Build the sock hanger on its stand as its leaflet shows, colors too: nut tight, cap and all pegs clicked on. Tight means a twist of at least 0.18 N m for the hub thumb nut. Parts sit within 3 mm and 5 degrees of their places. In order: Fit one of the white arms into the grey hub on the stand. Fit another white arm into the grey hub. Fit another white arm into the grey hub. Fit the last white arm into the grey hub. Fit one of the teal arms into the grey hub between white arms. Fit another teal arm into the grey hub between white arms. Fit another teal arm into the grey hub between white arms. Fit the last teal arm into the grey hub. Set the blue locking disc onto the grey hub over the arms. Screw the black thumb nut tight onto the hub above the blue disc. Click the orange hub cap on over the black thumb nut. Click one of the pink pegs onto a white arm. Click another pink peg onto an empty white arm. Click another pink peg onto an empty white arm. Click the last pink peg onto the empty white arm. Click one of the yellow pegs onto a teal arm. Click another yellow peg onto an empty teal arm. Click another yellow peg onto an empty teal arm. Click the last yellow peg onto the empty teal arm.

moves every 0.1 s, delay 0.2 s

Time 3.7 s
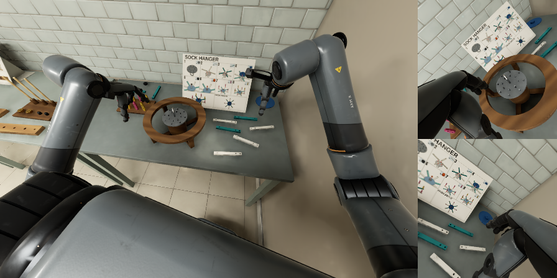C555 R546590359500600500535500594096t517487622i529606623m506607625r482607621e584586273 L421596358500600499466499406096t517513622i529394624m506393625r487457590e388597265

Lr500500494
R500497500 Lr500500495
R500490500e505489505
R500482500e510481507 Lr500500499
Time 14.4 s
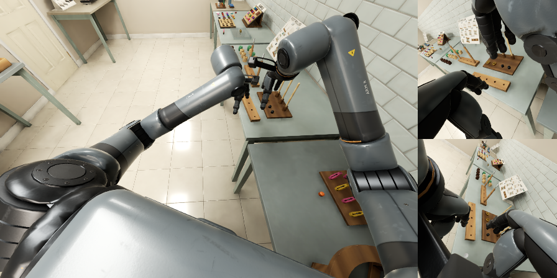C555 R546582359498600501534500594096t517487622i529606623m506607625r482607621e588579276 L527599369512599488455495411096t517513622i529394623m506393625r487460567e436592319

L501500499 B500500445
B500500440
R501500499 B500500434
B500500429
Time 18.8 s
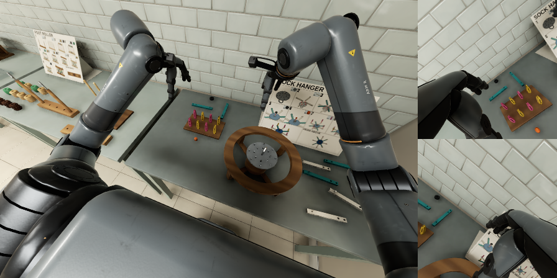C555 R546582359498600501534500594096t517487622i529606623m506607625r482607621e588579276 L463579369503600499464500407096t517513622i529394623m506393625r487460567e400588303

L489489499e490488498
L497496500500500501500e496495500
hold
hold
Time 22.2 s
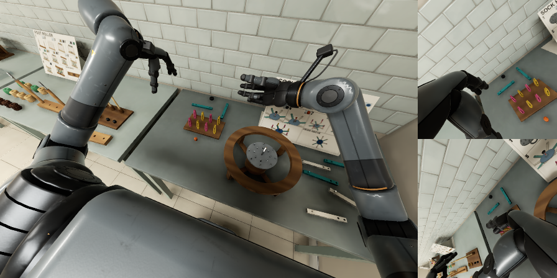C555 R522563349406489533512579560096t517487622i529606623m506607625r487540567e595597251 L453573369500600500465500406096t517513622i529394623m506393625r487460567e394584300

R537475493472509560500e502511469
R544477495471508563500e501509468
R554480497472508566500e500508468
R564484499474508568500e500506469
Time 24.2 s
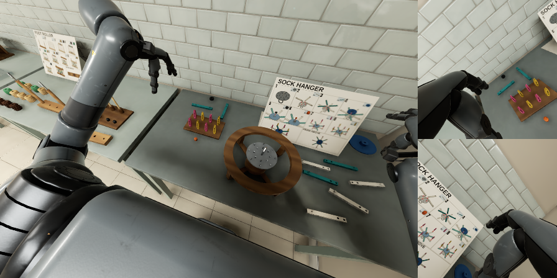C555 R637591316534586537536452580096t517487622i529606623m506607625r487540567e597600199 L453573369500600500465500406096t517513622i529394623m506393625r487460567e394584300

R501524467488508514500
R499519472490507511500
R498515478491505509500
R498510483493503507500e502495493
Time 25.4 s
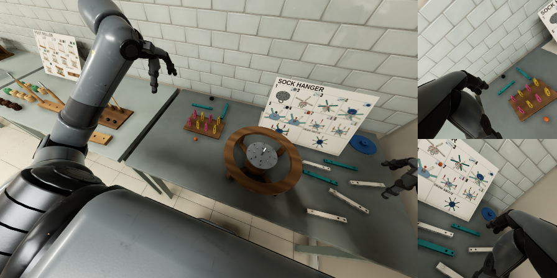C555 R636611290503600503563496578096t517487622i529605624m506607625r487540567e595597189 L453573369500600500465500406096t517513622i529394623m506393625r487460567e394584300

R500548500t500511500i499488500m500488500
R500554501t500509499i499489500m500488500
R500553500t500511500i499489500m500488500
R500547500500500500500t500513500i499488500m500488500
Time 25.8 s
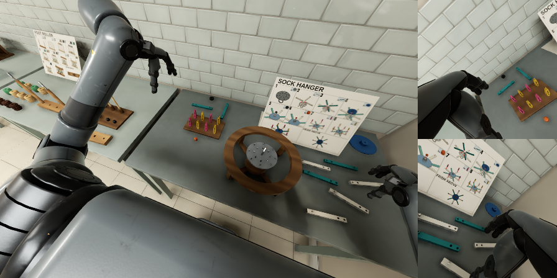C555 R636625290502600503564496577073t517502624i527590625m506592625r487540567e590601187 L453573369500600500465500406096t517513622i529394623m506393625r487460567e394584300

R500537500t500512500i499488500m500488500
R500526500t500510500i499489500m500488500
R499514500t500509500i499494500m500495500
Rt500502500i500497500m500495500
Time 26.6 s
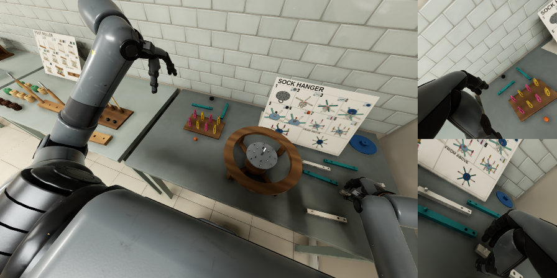C555 R636649290502600503564496577030t517523624i525569625m506569625r487540567e583606187 L453573369500600500465500406096t517513622i529394623m506393625r487460567e394584300

R517513493500501500500t500503500i500499500m500498500
R520518491t500498501i500502501m500501501r500500501
R513515495i500502500
R506512498
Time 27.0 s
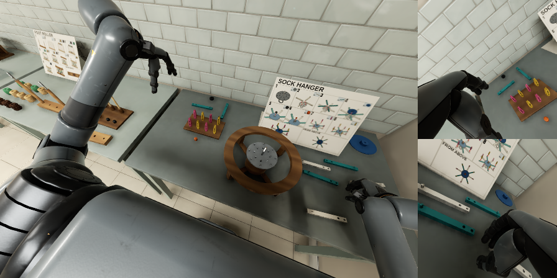C555 R639652288502600503564496577023t517527623i525566624m506567624r487540566e584606187 L453573369500600500465500406096t517513622i529394623m506393625r487460567e394584300

R501509500m500501500
R499506500
R500504500
R500504499
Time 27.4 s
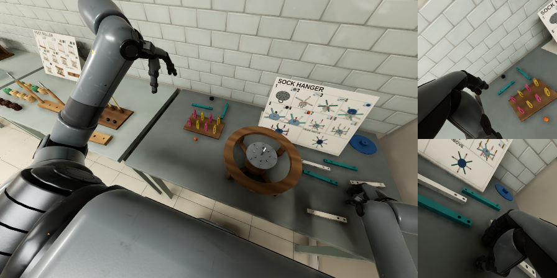C555 R643657287502600503564496577026t517525624i525568624m506568625r487540567e584606188 L453573369500600500465500406096t517513622i529394623m506393625r487460567e394584300

Rt500500499
hold
hold
R500503500
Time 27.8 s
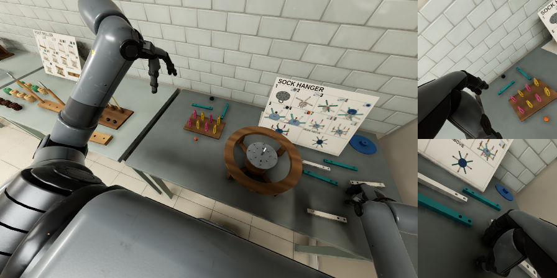C555 R643658287503600503564496577026t517526624i525568624m506568625r487540567e584606188 L453573369500600500465500406096t517513622i529394623m506393625r487460567e395584301

Rt500504500i500496500m500495500
R500501500
Ri500496500m500495499
Rt500504500i500496500m500495500
Ri500496500m500495500
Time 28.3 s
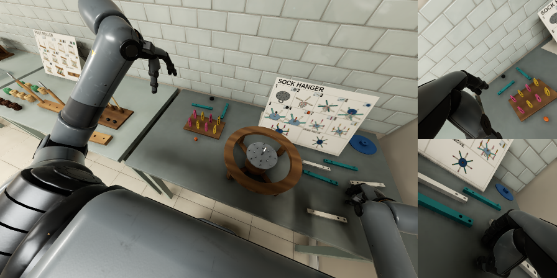C555 R643658287502600503564496577022t517527623i525565624m506564625r487540567e584606188 L453573369500600500465500406096t517513622i529394623m506393625r487460567e395584301

Rt500504500i500496500m500495500
Rt500504500i500496500m500495500
Rt500504500i500496500m500495500
Rt500504500i500495500m500495500
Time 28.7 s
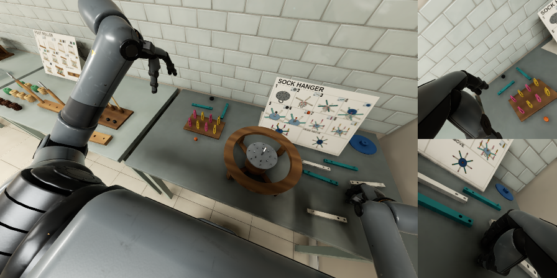C555 R643658287502600503564496577013t517530623i525560624m506558625r487540567e584606188 L453573369500600500465500406096t517513622i529394623m506393625r487460567e394584301

Rt500505500i500495500m500496500
Rt500505500i500495500
Rt500497500i501508500m500510500
Rt500489500i501515500m500516500
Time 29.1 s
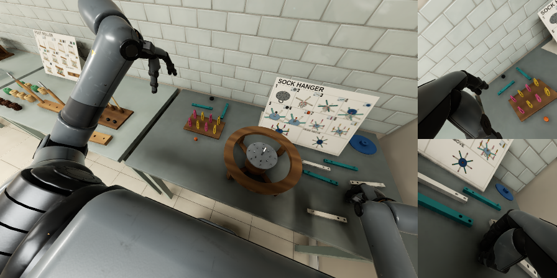C555 R643658287502600503564496576003t517534624i524555625m506552625r487540567e584606188 L453573369500600500465500406096t517513622i529394623m506393625r487460567e394584300

Rt500483499m500517500
Rt500483499i501510500
R500500499t500487500
hold
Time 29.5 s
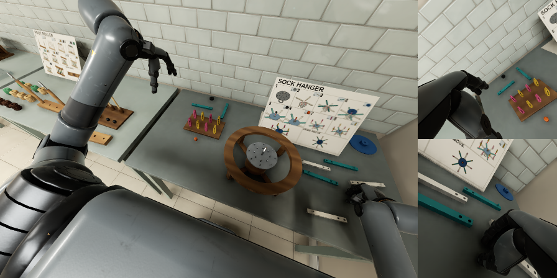C555 R643658287502600503564496577022t517528623i525566625m506566625r487540567e583606188 L453573369500600500465500406096t517513622i529394623m506393625r487460567e394584300

R500496500t500502501i500499500m500499500
R500489500t500509500i500497499m500497499r500500499
R500482500t500514499i500495499m500495499r500500497
R500478501t501513498i500495499e507493496
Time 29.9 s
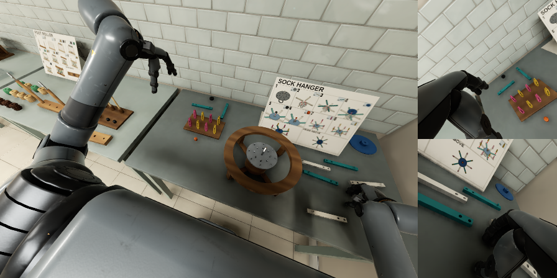C555 R643658287502600503564496576038t517516623i526571625m506571625r487540567e583606188 L453573369500600500465500406096t517513622i529394623m506393625r487460567e394584300

R499482501t500501501i500500501m500500501r500500501e507494497
R499491500t500498501i500501501m500500501e503497499
Rt499496501i500502500m500502500e501499500
Ri500501500m500501500r500500501
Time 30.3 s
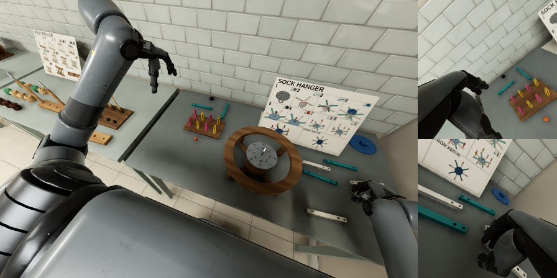C555 R643650287503600503564496576020t517530622i525566624m506566624r487540564e586604187 L453573369500600500465500406096t517513622i529394623m506393625r487460567e394584301

hold
R503498500500501500500
R508493500500502500500
R517492499500504500500
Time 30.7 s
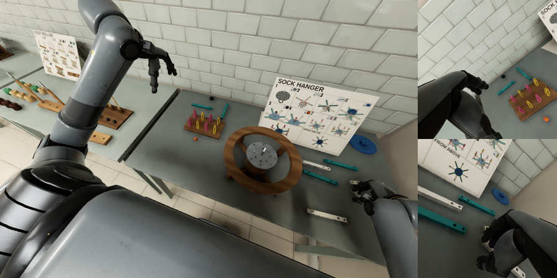C555 R643649287502600503564496576026t517526623i525568625m506568625r487540567e586604186 L453573369500600500465500406096t517513622i529394623m506393625r487460567e394584300

R529496498500507500500
R533501498500508500500
R528506498500507500500
R518508499
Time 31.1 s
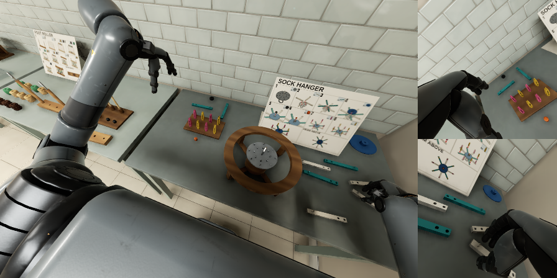C555 R652647287502600502570497571026t517526623i525568625m506568625r487540567e589603189 L453573369500600500465500406096t517513622i529394623m506393625r487460567e394584300

R507504499500502499500
hold
hold
hold
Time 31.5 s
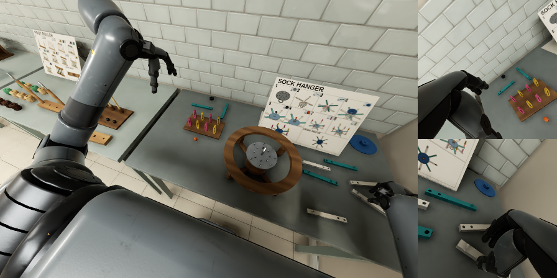C555 R658649286503600502574496567026t517526623i525568625m506568625r487540567e590604193 L453573368500600500465500406096t517513622i529394623m506393625r487460567e394584300

R503511500500499500500
R506520499
R505520499501499500500
R502514499
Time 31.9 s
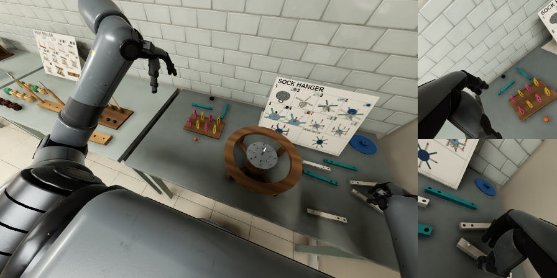C555 R659652286503600502574496568026t517526623i525568625m506568625r487540567e590604193 L453573369500600500465500406096t517513622i529394623m506393625r487460567e394584300

R501511499
R500508500
R500505500
R500506499
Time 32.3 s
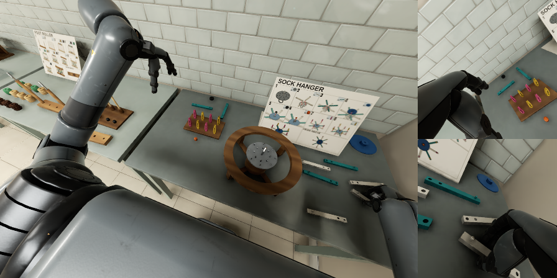C555 R661658286503600503573496568026t517526623i525568625m506568625r487540567e589605194 L453573369500600500465500406096t517513622i529394623m506393625r487460567e394584301

hold
Rt501499500
Rt501499501
hold
Rt501501501i500497500m500497500
R500504500t500505500i500495500m500495500
R500502500i500495500m500495500
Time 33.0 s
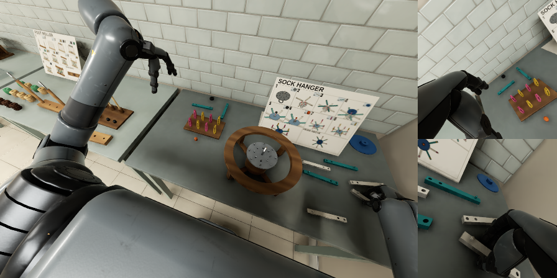C555 R661658286503600503573496568026t517526624i525568625m506568625r487540567e590605195 L453573369500600500465500406096t517513622i529394623m506393625r487460567e395584301

R500502500500500500500t500506500i500495500m500495500
R501502500t501506500i500495500m500495500
Rt501506500i500495500m500495500
Rt501502500i499494500m500497500
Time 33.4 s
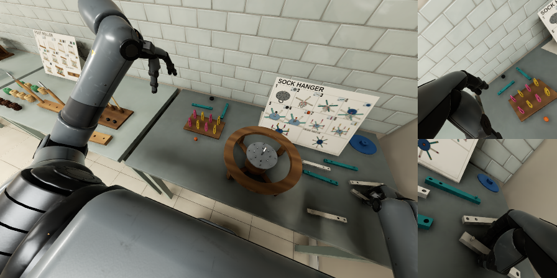C555 R660658286503600503573496568016t516529624i525562625m506562625r487540567e589605195 L453573369500600500465500406096t517513622i529394623m506393625r487460567e394584301

Rt501506498i500498499m500498499
Rt501510497i500497498m500497498r500500498
Rt501515496i500496498m500496498r500500497
Rt501513496r500500497
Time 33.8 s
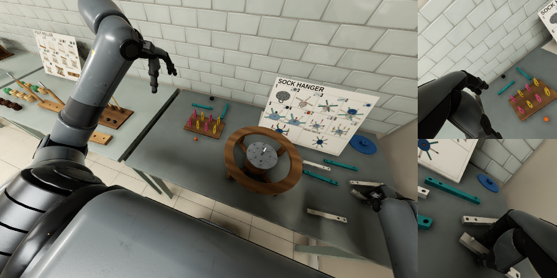C555 R661658286503600503573496568013t516530624i525559625m506559625r487540567e590605195 L453573369500600500465500406096t517513622i529394623m506393625r487460567e394584301

Rm500495498r500500497
R501500500i500494498r500500497
R500497500r500500497
R500488500
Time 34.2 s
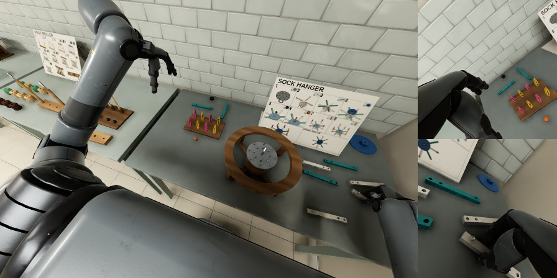C555 R660658286503600503573496568012t516532624i525560625m506560625r487540562e589605195 L453573369500600500465500406096t517513622i529394623m506393625r487460567e394584301

R498476500r500500497
R493463502500499500500
R487454504
R477449508500498500500r500501499
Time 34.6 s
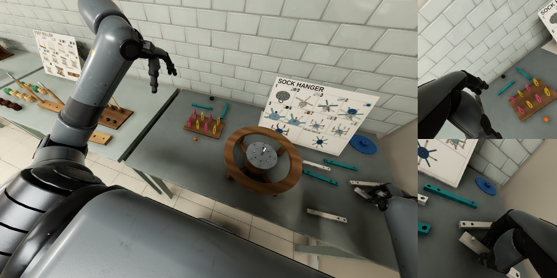C555 R659651286503600503573496568011t516532624i525560625m506560625r487540559e590604193 L453573369500600500465500406096t517513622i529394623m506393625r487460567e394584300

R468449512500496500500
R459453515499495500500e508492499
R453459517499495501500r500501499e508493503
R448465519500495501500e507497507
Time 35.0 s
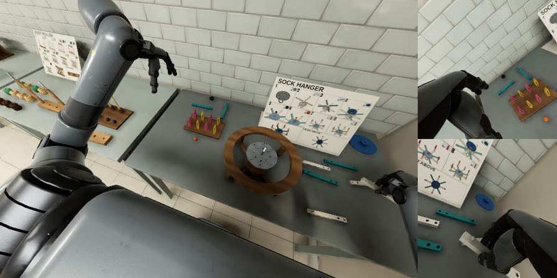C555 R649629290504600503570495571011t516532624i525560625m506560625r487541558e592601191 L453573369500600500465500406096t517513622i529394623m506393625r487460567e394584300

R446470520500494501500
R444475520499494501500
R442479521499494501500
R442483522500494500500
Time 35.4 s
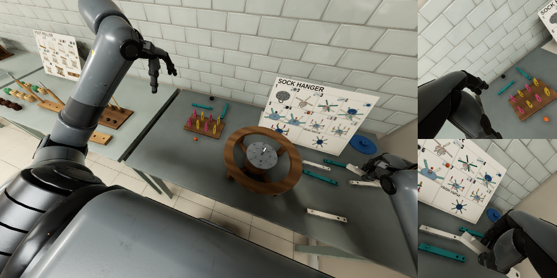C555 R626615298503600503564496577011t516532624i525560625m506560625r487542557e595599193 L453573369500600500465500406096t517513622i529394623m506393625r487460567e394584300

R441485523500493500500
R440488522500493501500
R440491522500494501500
R440494522500494501500
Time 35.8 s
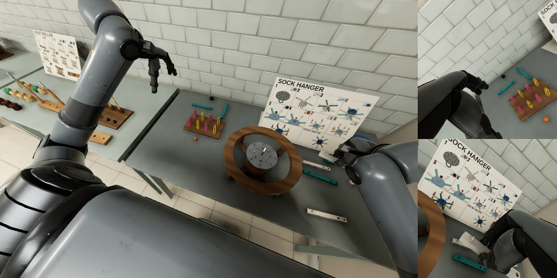C555 R601607308503600503557496582011t516532624i525560625m506560625r487542557e599600204 L453573369500600500465500406096t517513622i529394623m506393625r487460567e394584301

R439495522500493501500
R439498522500493501500
R440501522500493501500
R440504522500493501500
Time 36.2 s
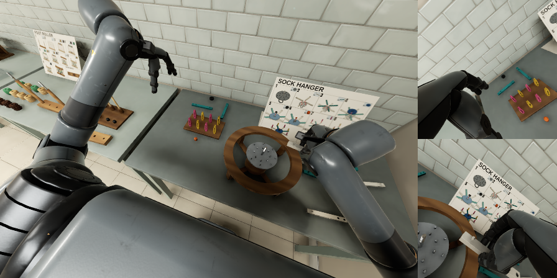C555 R574605318503600503549496587011t516532624i525560625m506560625r487542557e599603223 L453573369500600500465500406096t517513622i529394623m506393625r487460567e394584300

R440507522500494501500e480502543
R441511521500494501500
R443515521500493501500
R448522519500494500500
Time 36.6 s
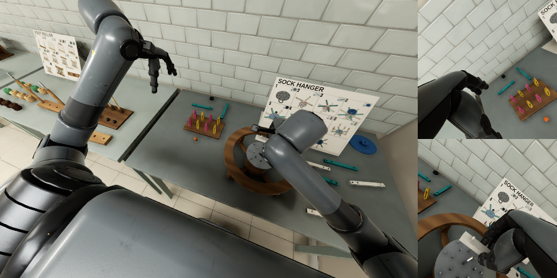C555 R548607327502600503540496591011t516532624i525560625m506560625r487542557e592604243 L453573369500600500465500406096t517513622i529394623m506393625r487460567e394584300

R456526516500495500500
R472527510500497501500
R486524505
R495515501501499501500e501502497
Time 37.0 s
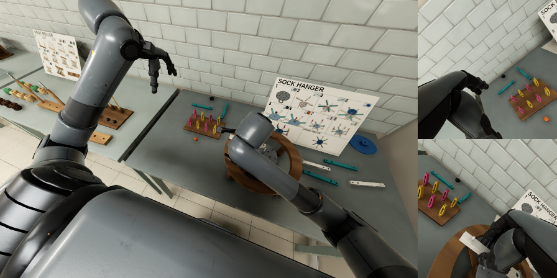C555 R527617335503600502533497594011t516532623i525560625m506560625r487542557e581606255 L453573368500600500465500406096t517513622i529394623m506393625r487460567e394584300

hold
R501500500
hold
R501502500
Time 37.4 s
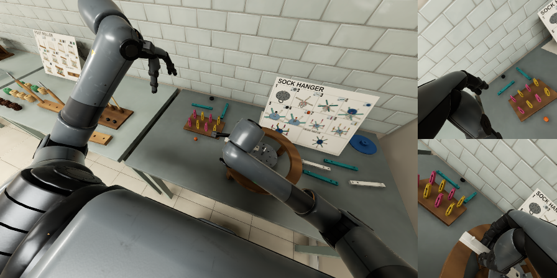C555 R524622336502600503532496595011t516532623i525560625m506560625r487542557e579607255 L453572369500600500465500406096t517513622i529394623m506393625r487460567e394584301

R501508502500501500500
R501513504t501511497m500494497r500501500
R500512503500501500500
R500509501
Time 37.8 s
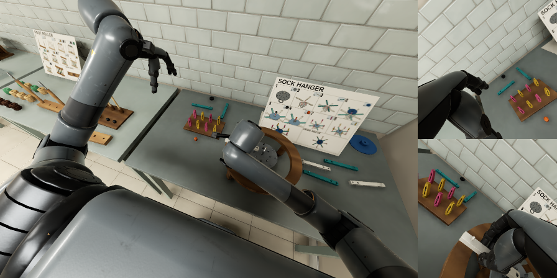C555 R524625337502600503532496595011t516532624i525560625m506560625r487542557e580607254 L453572369500600500465500406096t517513622i529394623m506393625r487460567e394584301

R500507500
R500506500
R500505500
R500505500
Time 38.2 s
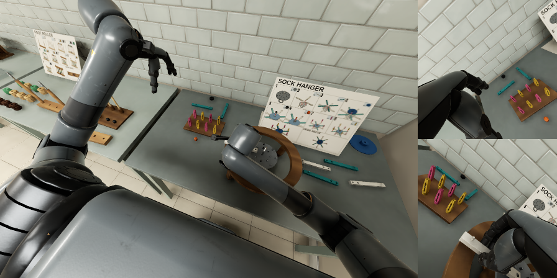C555 R524629337502600503533497594011t516532624i525560625m506559624r486543557e579608253 L453573369500600500465500406096t517513622i529394623m506393625r487460567e394584300

R500506500
R500506500
hold
hold
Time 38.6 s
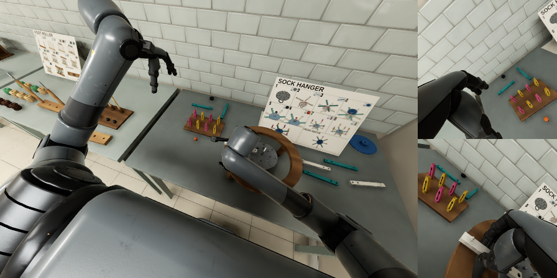C555 R524631337502600503533496594011t516532624i525560625m506559624r486543557e579608252 L453573369500600500465500406096t517513622i529394623m506393625r487460567e394584300

hold
Rt501506499i500497499m500497499
Rt501500500i500499500m500499500
Rt500499500i500501500m500501500
Rt500499500i500502500m500502500
Rt500499500i500503500m500503500
Rt500498500i500503500m500503500
Rt500496500i500504500m500505500r500499504
